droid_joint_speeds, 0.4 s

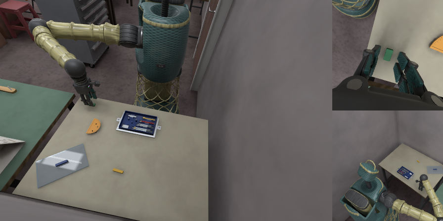R joints 136 88 48 136 94 92 -37, 472 -414 52, -1 0 -100, 100 -10 -1, 44. Torso joints 504. Base. Camera 1061 -32 776, -60 8 -80, 0 99 10

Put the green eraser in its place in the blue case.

[-0.04, 0.00, -0.05, -0.01, -0.07, -0.06, -0.01, 0.61, 0.000, 0.000, 0.000, 0.000]
